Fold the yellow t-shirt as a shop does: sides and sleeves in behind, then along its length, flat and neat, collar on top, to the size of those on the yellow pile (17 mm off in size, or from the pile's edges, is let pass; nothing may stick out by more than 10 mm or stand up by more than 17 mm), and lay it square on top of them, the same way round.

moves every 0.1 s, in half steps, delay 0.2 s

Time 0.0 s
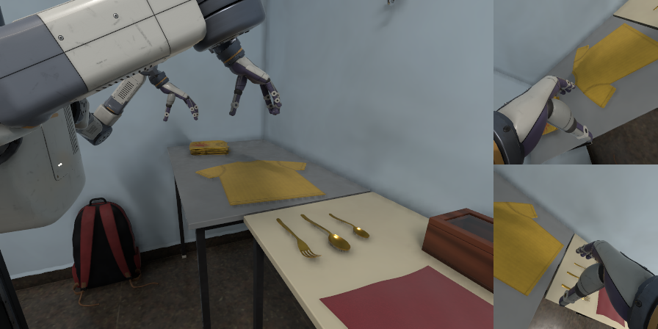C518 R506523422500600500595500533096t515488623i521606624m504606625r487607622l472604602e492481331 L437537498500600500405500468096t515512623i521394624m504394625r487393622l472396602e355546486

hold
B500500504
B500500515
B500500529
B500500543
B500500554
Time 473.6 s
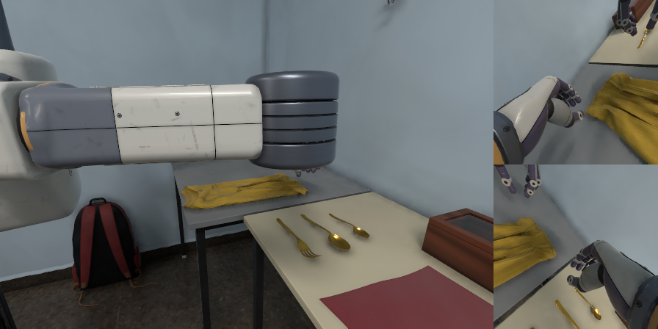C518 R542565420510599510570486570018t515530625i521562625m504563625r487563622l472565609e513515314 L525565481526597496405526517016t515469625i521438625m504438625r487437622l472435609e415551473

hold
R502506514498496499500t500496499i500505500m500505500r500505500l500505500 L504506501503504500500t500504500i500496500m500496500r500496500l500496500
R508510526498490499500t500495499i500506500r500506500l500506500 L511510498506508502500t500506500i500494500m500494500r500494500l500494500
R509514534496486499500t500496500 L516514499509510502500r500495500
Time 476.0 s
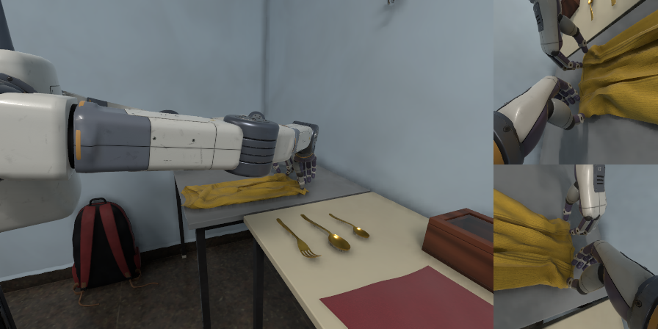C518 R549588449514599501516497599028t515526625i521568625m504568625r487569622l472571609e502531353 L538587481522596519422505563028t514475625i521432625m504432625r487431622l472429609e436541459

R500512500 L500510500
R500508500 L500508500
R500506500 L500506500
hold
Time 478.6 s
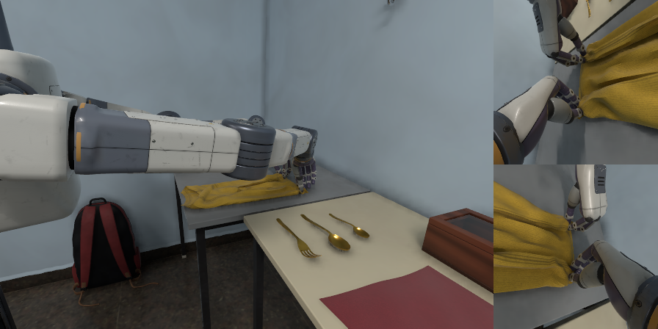C518 R549591449515599501515497599001t514536626i521553626m503551627r487547622l472549609e501532354 L538590481522596519422505563000t514464625i520448626m503450626r487453622l473451610e436542458

Rt505536484i498481492
Rm502488494
hold
Rm503488494
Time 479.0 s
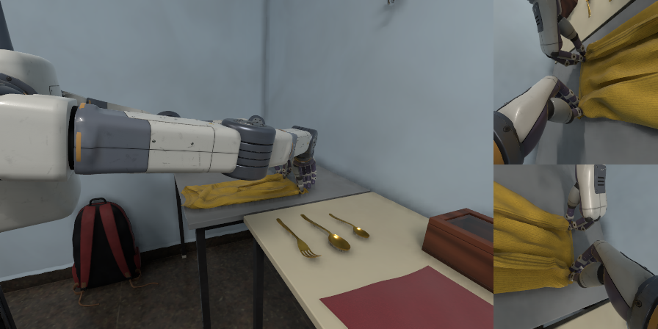C518 R549591449514599501515497599000t514536626i520551626m501551627r487547622l472549609e501532354 L538591481522596519422505563000t514463625i520448626m502450626r487453622l473451610e436542458

hold
hold
hold
hold
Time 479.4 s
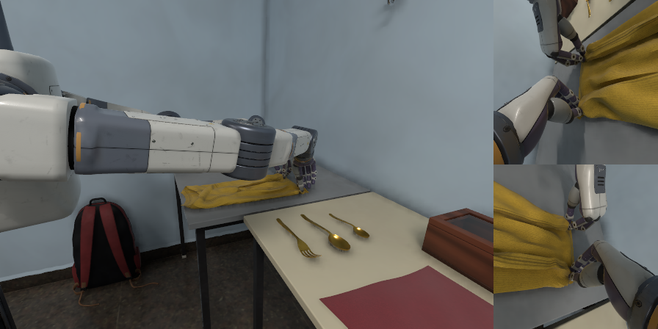C518 R549591449515599501515497599000t514536626i520551626m503551627r487547622l472549609e501532354 L538591481522596519422505563000t514463625i520448626m502450626r487453622l473451610e436542458

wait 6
R503502500 L502500501
R503498500 L502496501
R500492500 L502492501
R501488498 L499488502
R501484498 L499484502
R500482497e506486492 L499482502
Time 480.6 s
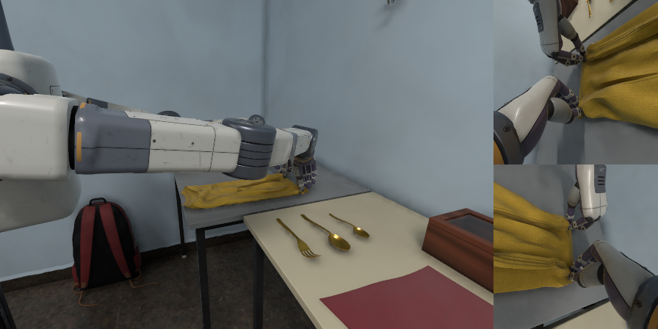C518 R549590449514599501515497599000t514536626i520550626m503551627r487547622l472549609e501532354 L538589481522596519422505563000t514462625i520447626m502451625r487453622l473451610e436541459

R500482497e506486492 L500482503
R501490498e502490494
hold
hold
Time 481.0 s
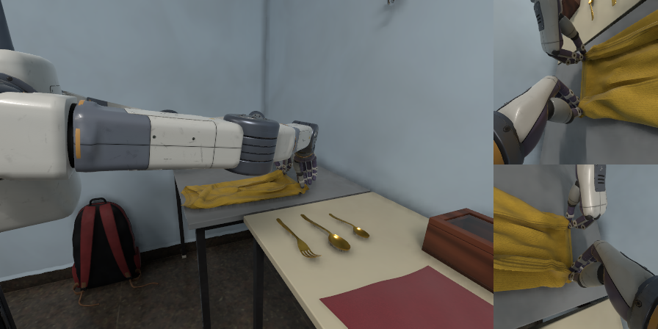C518 R549586449515599501515497599000t514536626i520550626m503551627r487547622l472549609e502529353 L538586481522596519422505563000t514462625i520447626m502451625r487453622l473451610e436540459

L500500500
R500502500 L500500500
R500506500 L500506500
R502512501 L502512501
R503516500 L502516504
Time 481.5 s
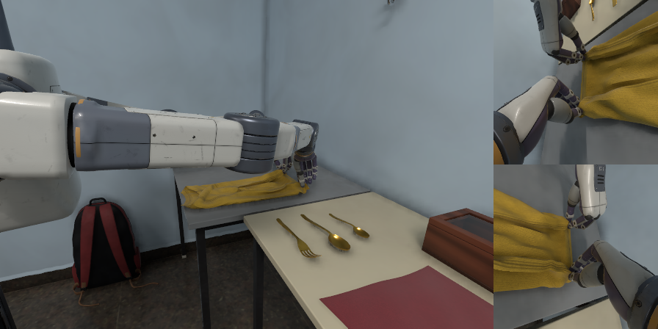C518 R549587449514599501515497599000t514536626i520550626m503551627r487547622l472549609e502529353 L538586481522596519422505563000t514462625i520447626m502451625r487453622l473451610e436540459

R503516500 L502514504
R503512500 L502514501
R502510501 L502510501
L502506501
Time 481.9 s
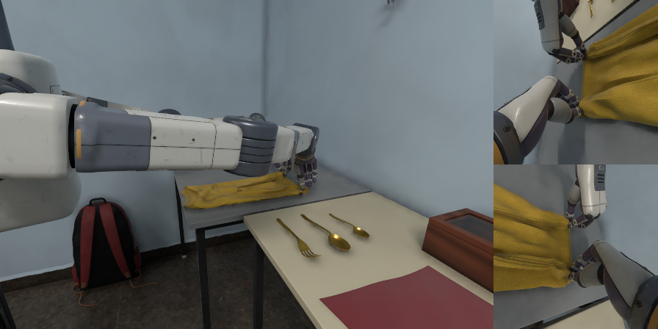C518 R550590449514599501515497599000t514536626i520550626m503551627r487547622l472549609e501531354 L538589482522596519422505563000t514462625i520447626m502451625r487453622l473451610e437540458

hold
hold
hold
hold
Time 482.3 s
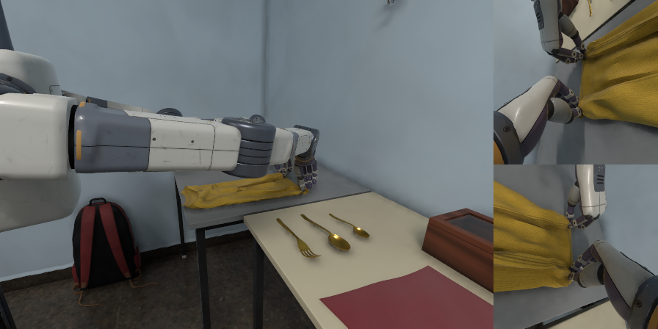C518 R550591449514599501515497599000t514536626i520550626m503551627r487547622l472549609e501531354 L539590482522596519422505563000t514462625i520447626m502451625r487453622l473451610e438539457

R503502500
R503504500
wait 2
L500500500
R500500500t504530487i500487494m502492495r500503500l500503500 Lt504473488i500516493m502505496r500497500l499498500
R500498500t502512494i501500498m501504498r500507500l499510501 L499498502t502490496i501501499m502495499r500493500l496489501
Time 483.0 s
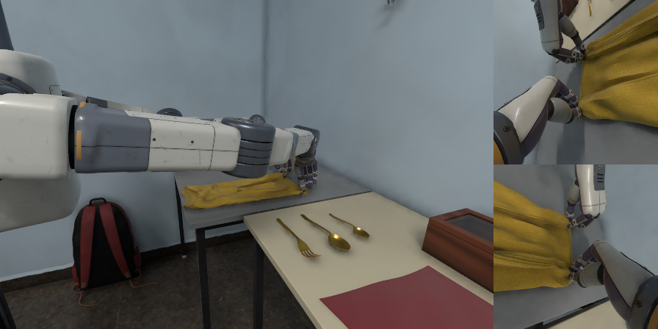C518 R550591449514599501515497599000t514536626i520550626m503551627r487547622l472549609e501532355 L539590482522596519422505563000t514462625i520447626m502451625r487453622l473451610e437539457

R500496500t501495498i501512500m501513498r499517500l499517501 L500496500t501507499i500494498m501487500r499483500l500486500
R500494500t501489499i500515499m500512499r500514500l500517500 L500496500t500513500i498486500m501484501r500482500l500485500
R501492498t500486500i499515499m501513499r501508499l501510499 L500492500t500515501i498484500m501486500
R501486498502500501500t500491501i500508500m500506500r501507500l501505499 L500484500498500499500i499489500m501492500r501494500l501493499
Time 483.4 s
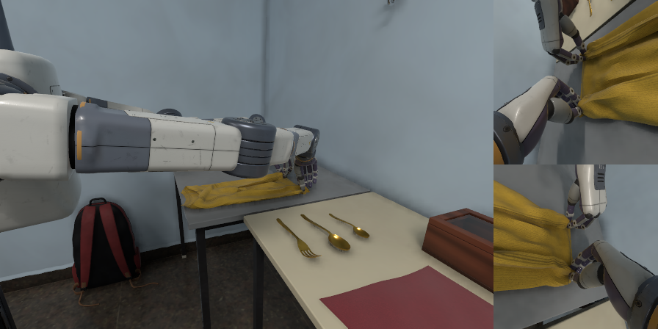C518 R550590449514599501515497599006t515537623i521557625m504559625r487558622l471561610e501531354 L538590482522596519422505563004t515463624i521444625m503443625r487442622l471440610e437540458

R498478499504500501500t500498500i500502500 L497478500t500502500i500498499m500498500
R495470496506502502500 L493474500496498499500
R492468494505502504500i500498500m500499500 L491470498493498500500l500499500
R490466493506502505500 L488468499493498500500
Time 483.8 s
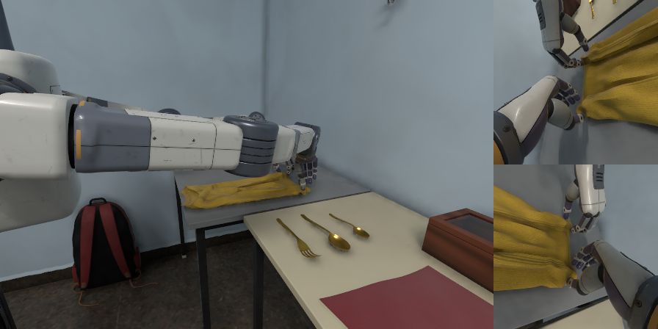C518 R550587448514599503516495599027t515526624i521568625m504568625r488567622l472569609e503530351 L538586482522596518422506563027t515474625i521432625m504432625r488433622l472431609e435540460

R486468492506500505500 L487470498493498500500
R484472491506500505500 L482474497493496500500
R483474490505502504500e514482465 L482474494494498498500
R483476490506502502500 L481478496494498498500
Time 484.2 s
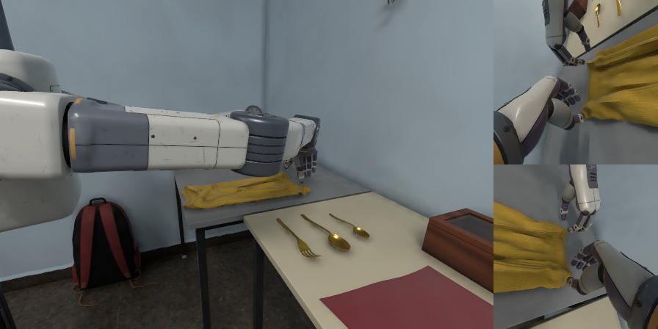C518 R547580447511599507517491598025t515527624i521566625m504567625r488567622l472569609e506527345 L535579481523596514421510561025t515473624i521433625m504433626r488433622l472430609e431542464

R480482493506502502500 L479482494494498501500
R482488491505500504500 L481486496494498501500e477508517
R483490492504500505500 L484490495e481506516
R491494496 L490496497497500500500e488504509
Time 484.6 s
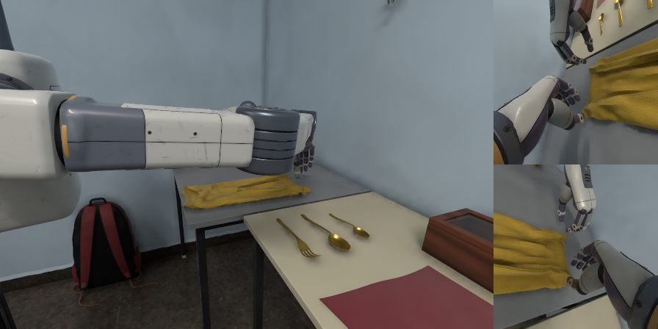C518 R543575445509599511519487597025t515527624i521566625m504567625r488567622l472569609e509525338 L531575480523597510420513559025t515473624i521433625m504433626r488433622l472430609e426545468

hold
R500500500500500500500
hold
hold
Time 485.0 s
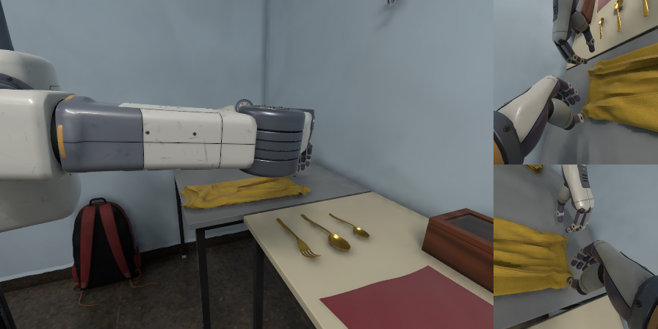C518 R542574444508599512519486597025t515527624i521566625m504567625r488567622l472569609e509525337 L529574479523597509420514558025t515473624i521433625m504433626r488433622l472430609e425546469

hold
hold
R500508503498496499500t500499500i500502500m500502500r500501500l500502500
R498514506497494500500
R496518509494492501500r500501500
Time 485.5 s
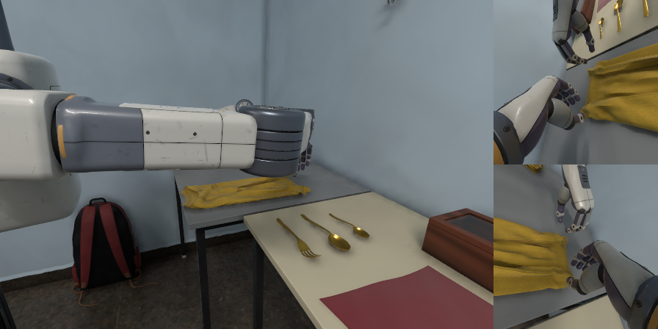C518 R542574444508599512518487598025t515527624i521567625m504567625r488568622l472569609e509525337 L529574479523597509420514558025t515473624i521433625m504433626r488433622l472430609e425546469

R497520510493490502500
R496524512493488502500
R496526512492486501500
R495526514493486500500
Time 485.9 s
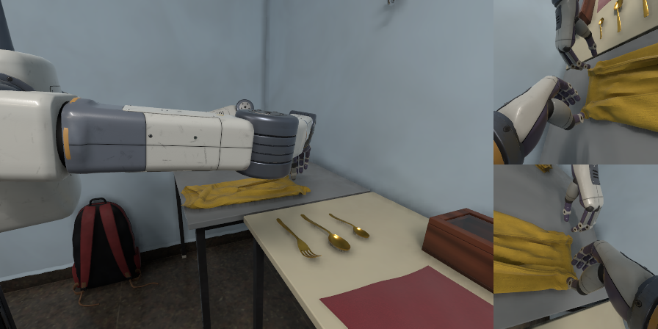C518 R541579446506599508511491599028t515526624i521568625m504569625r488569622l472571609e507527343 L529574479523597509420514558025t515473624i521433625m504433626r488433622l472430609e425546469

R495524514494486501500
R494524511493488502500
R494522511493490502500
R497518510494490501500
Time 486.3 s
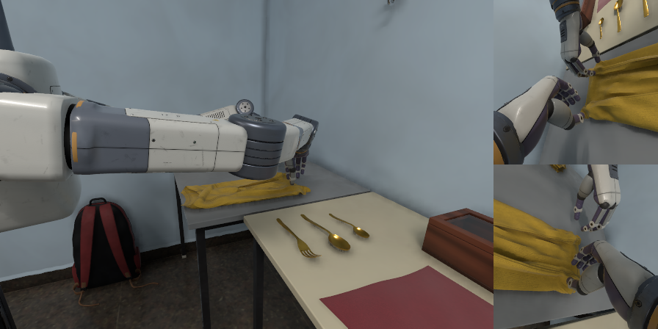C518 R540584449504600503500497600028t515526624i521568625m504569625r488569622l472571609e503530351 L529574479523597509420514558025t515473624i521433625m504433626r488433622l472430609e425546469

R498518506496492499500
R498518503
R499518502
R500514500500500500500
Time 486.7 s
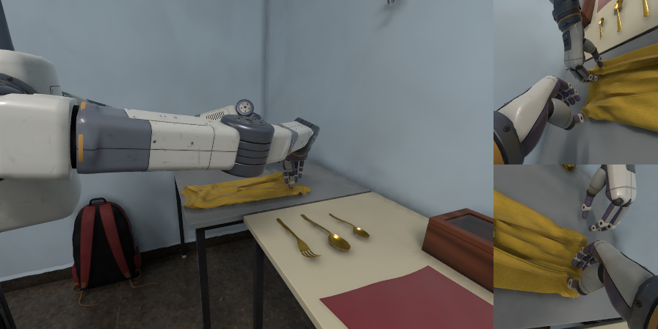C518 R539588450504600501495500600028t515526624i521568625m504569625r488569622l472571609e499532357 L529574479523597509420514558025t515473624i521433625m504433626r488433622l472430609e425546469

R500510500
R500506500
hold
hold
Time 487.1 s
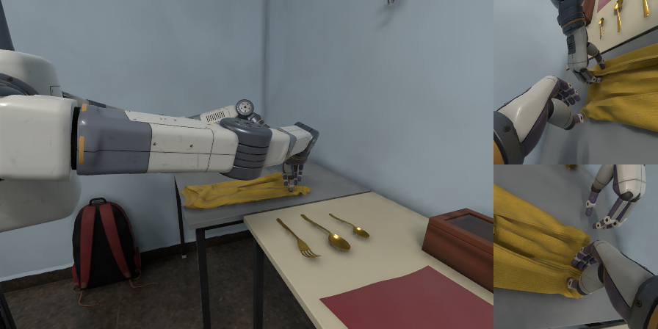C518 R539591450504600501495500600028t515526624i521568625m504569625r488569622l472571609e499533357 L529574479523597509420514558025t515473624i521433625m504433626r488433622l472430609e425546469

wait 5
Rt500504500i500496500m500495500r500495500l500495500
hold
Ri500496500r500495500l500495500
Rt500503500i500496500m500495500r500495500l500495500
Rt500503500i500496500r500495500l500495500
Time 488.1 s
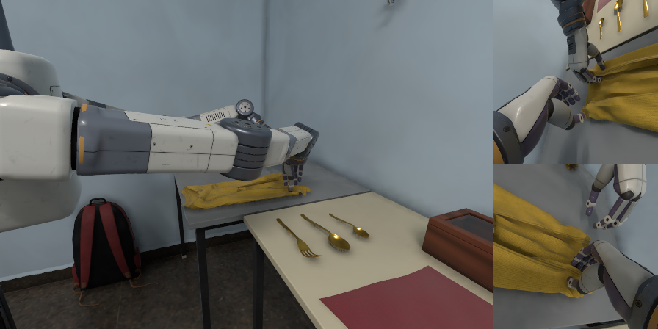C518 R539591450504600501495500600021t515529624i521565625m504564625r488564622l472567609e499533357 L529574479523597509420514558025t515473624i521433625m504433626r488433622l472430609e425546469

Ri500496500m500495500r500495500l501495500
Rt500503500i500496500m500495500r500495500l501495500
Rt500503500i500496500m500495500r500495500l500495500
Rt500504500i500495500m500495500r500495500l500495500
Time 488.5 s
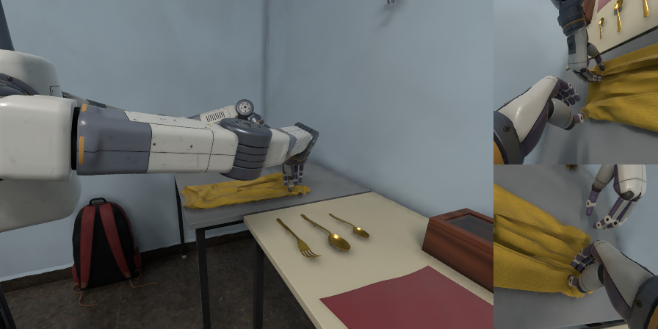C518 R539591450504600501495500600015t515531624i521561625m504560625r488559622l472561609e499533357 L529574479523597509420514558025t515473624i521433625m504433626r488433622l472430609e425546469

Rt500504500i500495500m500495500r500495500l500495500
Rt500504500i500495500m500495500r500495500l500495500
Rt500504500i500495500m500495500r500494500l500495500
Rt500505500i500495500m500495500l500495500
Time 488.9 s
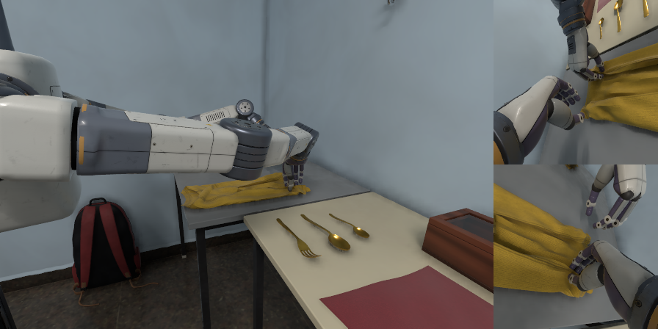C518 R539591450504600501495500600004t515535624i521555625m504553625r488553622l472555609e499533357 L529574479523597509420514558025t515473624i521433625m504433626r488433622l472430609e425546469

Rt500505500i500494499m500495500
Rt500506500i500494499
hold
R500500500t501515495i499491497m501494497
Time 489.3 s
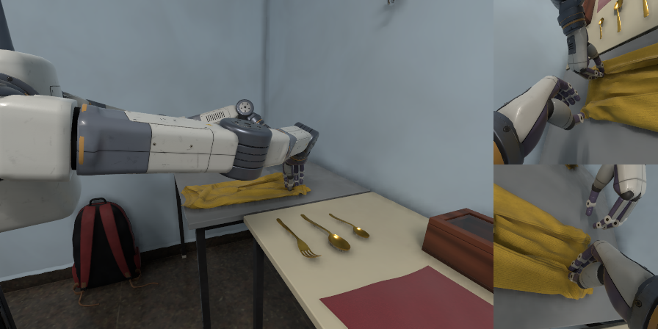C518 R539591450504600501495500600000t515537625i521552626m504549627r488548622l472549609e499533357 L529574479523597509420514558025t515473624i521433625m504433626r488433622l472430609e425546469

Rt502527489i498486494m501492495
Rt504535483i497481491m501489493
Rm501490494
hold
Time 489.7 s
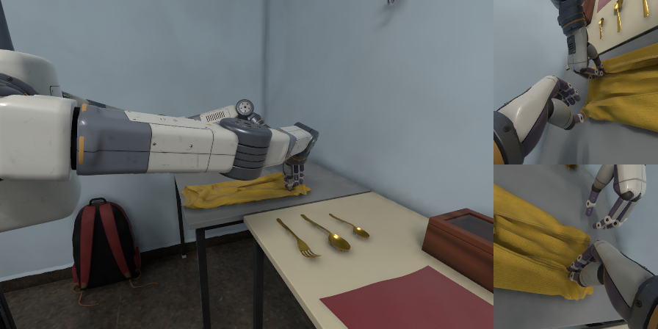C518 R539591450504600501495500600000t514538625i522550626m504549626r488547622l472549609e499533357 L529574479523597509420514558025t515473624i521433625m504433626r488433622l472430609e425546469

Rt504533484
hold
hold
hold
